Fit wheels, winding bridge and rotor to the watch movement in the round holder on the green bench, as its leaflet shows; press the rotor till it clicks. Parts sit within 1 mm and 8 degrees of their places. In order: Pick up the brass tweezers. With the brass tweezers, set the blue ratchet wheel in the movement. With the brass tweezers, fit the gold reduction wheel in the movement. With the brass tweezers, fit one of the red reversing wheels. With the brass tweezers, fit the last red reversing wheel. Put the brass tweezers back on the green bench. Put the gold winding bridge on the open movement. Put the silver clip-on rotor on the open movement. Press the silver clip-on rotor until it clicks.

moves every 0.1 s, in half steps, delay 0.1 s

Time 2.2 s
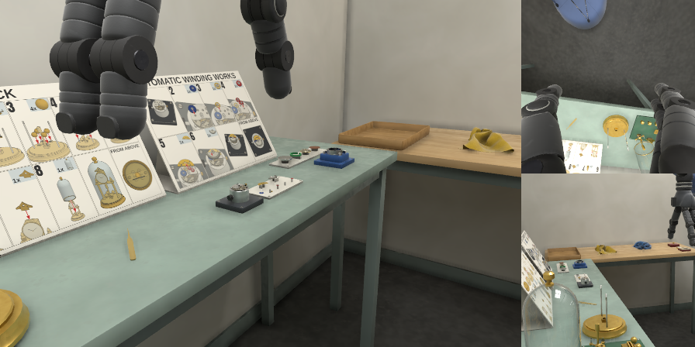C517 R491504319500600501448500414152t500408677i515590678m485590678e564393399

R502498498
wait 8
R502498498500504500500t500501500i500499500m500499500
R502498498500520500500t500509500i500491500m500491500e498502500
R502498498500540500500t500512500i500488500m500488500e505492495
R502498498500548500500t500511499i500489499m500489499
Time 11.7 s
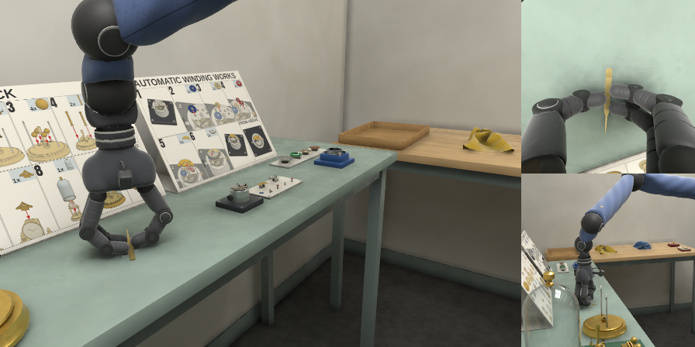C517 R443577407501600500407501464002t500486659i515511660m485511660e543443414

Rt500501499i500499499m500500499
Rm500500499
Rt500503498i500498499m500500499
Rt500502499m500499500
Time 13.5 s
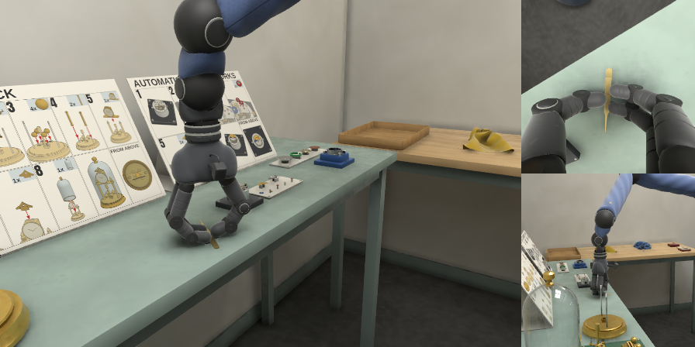C517 R478577416500600501407500464002t500486658i515511660m485511660e568433437

R526498504
hold
hold
hold
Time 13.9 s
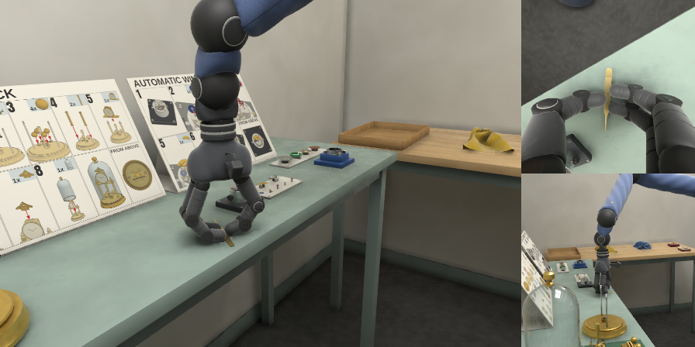C517 R482577417501600500407501464002t500486658i515511660m485511659e572433440

hold
R512498488
R525500480
R534500475
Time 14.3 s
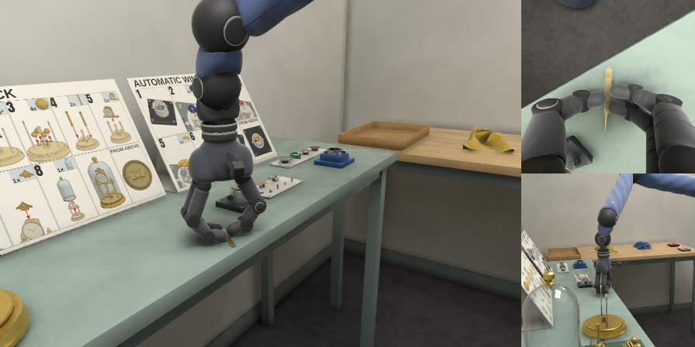C517 R484578415501600500407501464002t500486658i515511660m485511659e573432440

R535500471
R531500472500500502500e513498508
R526500478
R514500486500500500500
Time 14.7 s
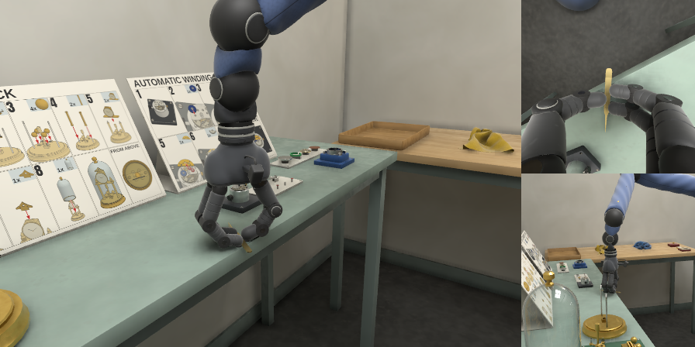C517 R491578411500600501407500464002t500486658i515511660m485511659e576431442

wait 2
R500500498
Rt500501500i500499500
Rt500499500i500501500m500501500
Rt500497500i500502500m500502500
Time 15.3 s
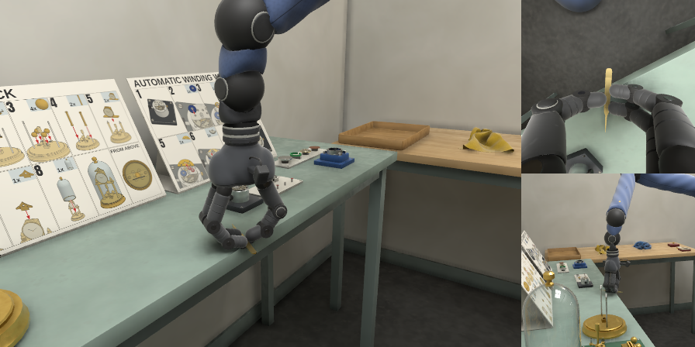C517 R492578410500600500407500464002t500486658i515511660m485511659e577431443

Rt500496500i500504500m500504500
Rt500495500i500505500m500505500
Rt500493501i500509501m500508501
Rt500494501i500509501m500508501
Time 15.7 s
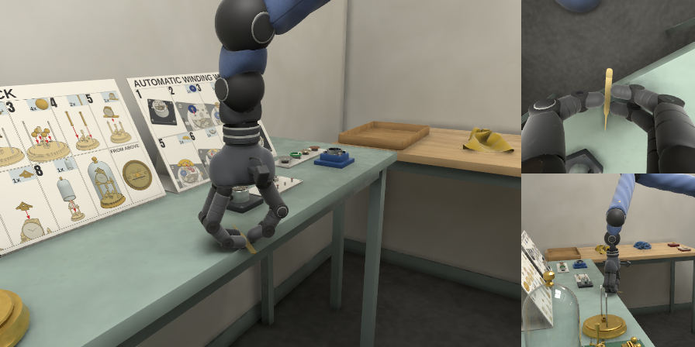C517 R492578410500600500407500464008t500483658i515513659m485514659e577431443

Rt500495501m500507501
Rt500496501i500505501
Rm500503501
Rt500500501i500501501m500500501
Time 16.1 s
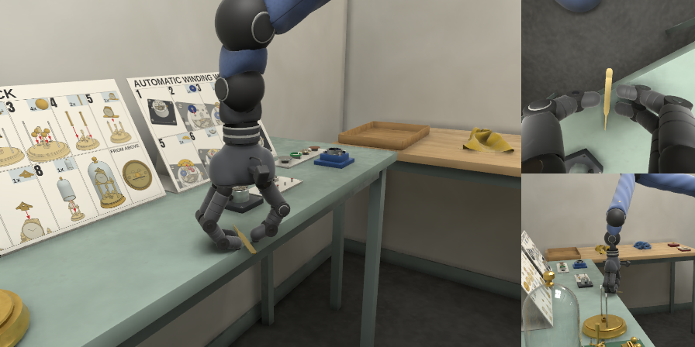C517 R492578410500600500407500464023t500476658i515522660m485522660e577431443

Rt500504500i500499500m500499500
Rt500507498i500496499m500497499
Rt500509497i500494498m500495498
Rt500507497i500495498m500495498
Rt500503499
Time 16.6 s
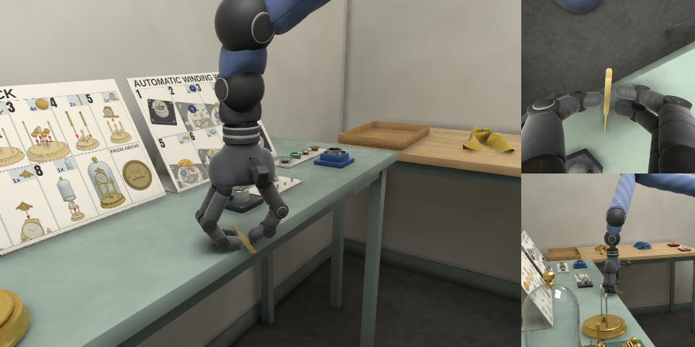C517 R492578410500600500407500464014t500483657i515519659m485519659e577431443

Rt500494503i500502502m500502502
Ri500503502
hold
Rt500497501i500502501
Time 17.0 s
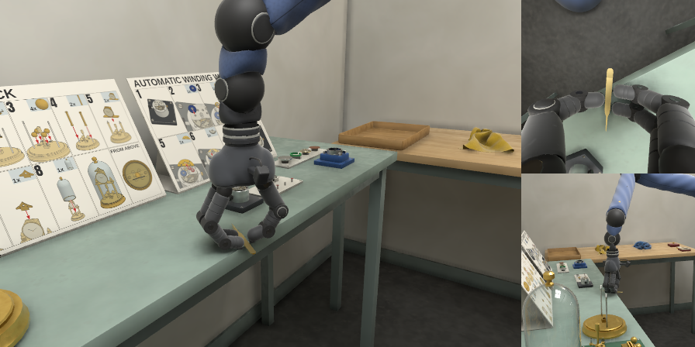C517 R492578410500600500407500464014t500482658i515518659m485518659e577431443

Rm500502501
Rt500498501
R500496498
R500482498499500506500i500502501
R503468496496500514500i500501501e545488523
R509466491490500527500t500501500e579486540
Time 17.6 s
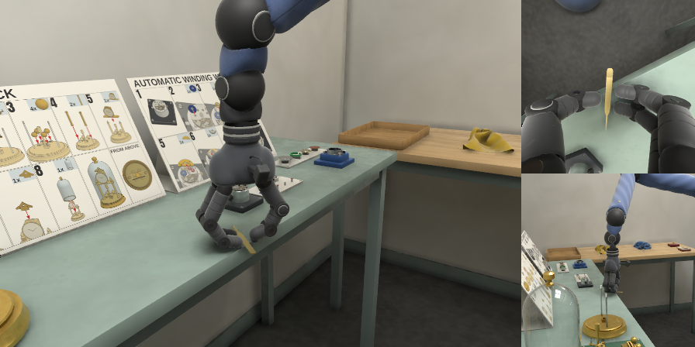C517 R492577410498600500407498464018t500479659i515519660m485520660e579430444

R516474486484500538500i500499500m500499500e616508562
R519482485483500546500e640540576
R519492485483500548500e646564575
R517496484481500548500e648580567
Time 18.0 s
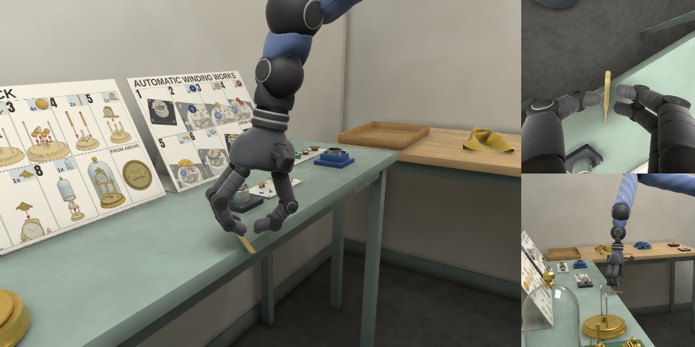C517 R494571407474596491410473465017t500479659i515519661m485519660e600431455

R517500484480498550500e653598560
R517504484480498552500e652614550
R516506490478500553500e650628537
R513512494477500555500
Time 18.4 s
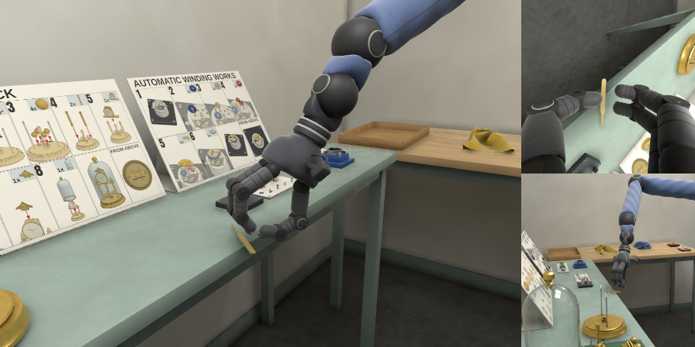C517 R497571404444580479426440470017t500480659i515519661m485519660e629448467

R512516498479500556500
R510518502480500554500e603634500
R508520503480500552500e578624492
R506522503482500550500e555626484
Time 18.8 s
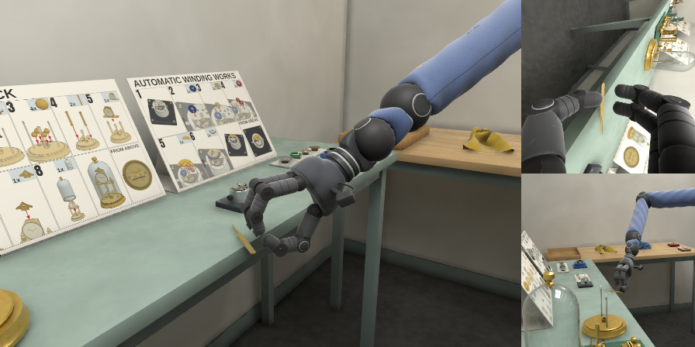C517 R498573403420551468453414481017t500480659i515519661m485519660e653474470

R506524503482502550500e540626480
R506516503486502536500e521594481
Re510548489
R501500496499500508500
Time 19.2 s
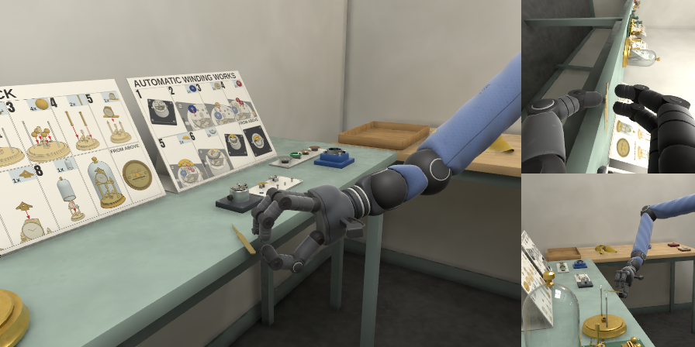C517 R499577404409519464482402493017t500480659i515519661m485519660e662497467

hold
R500500498
hold
hold
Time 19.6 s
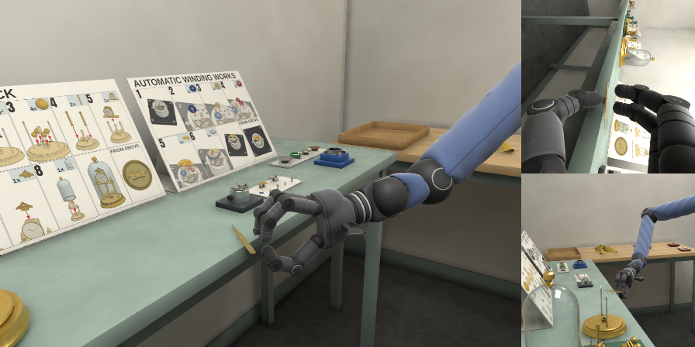C517 R499577404408517464484402493017t500480659i515519661m485519660e662498467

R485502492496500512500
R472504488490500523500
R470508485490502527500e467576481
R476508488492502525500
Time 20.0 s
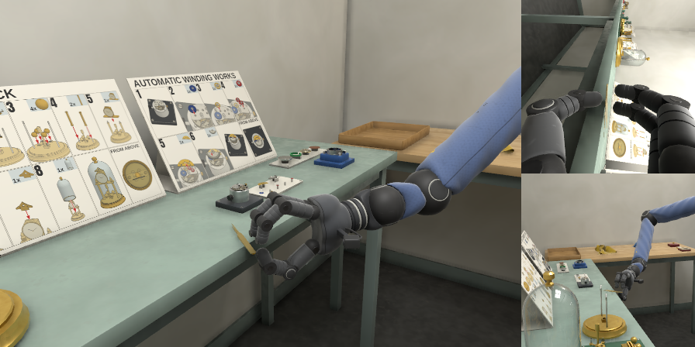C517 R496578403407509463492400496017t500480659i515519661m485519660e659504465

R485504490496502516500
hold
hold
hold
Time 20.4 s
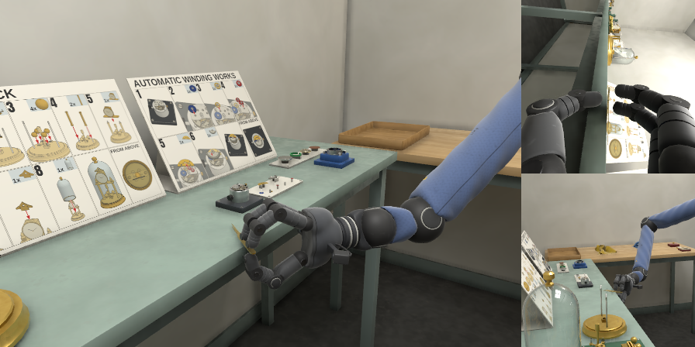C517 R493578402407497464503400500017t500480659i515519661m485519660e655513463

hold
hold
R498498498
R498498498
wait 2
